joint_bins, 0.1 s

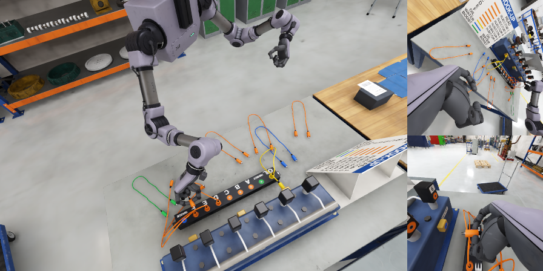R joints 15 30 90 -11 -109 139, 448 -592 161, 40 -29 -87, -76 -64 -13, 2, tips 13 33 108, 22 55 109, 5 45 63, -12 43 55, -28 40 50. L joints 20 32 108 92 -100 69, 454 201 273, -48 -86 -18, -68 23 70, 12, tips 15 -27 108, 23 -66 109, 5 -43 74, -11 -40 66, -27 -37 59. Torso joints 500. Base. Camera 699 -724 893, -41 46 -79, 85 52 -13

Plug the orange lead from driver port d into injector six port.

130 144 123 149 129 130 0 128 128 128 128 128 128 128 128 128 128 128 128 128 128 128 128 128 128 128 128 128 32 128 128 128 128 128 128 128 128 128 128 128 128 128 128 128 128 128 128 128
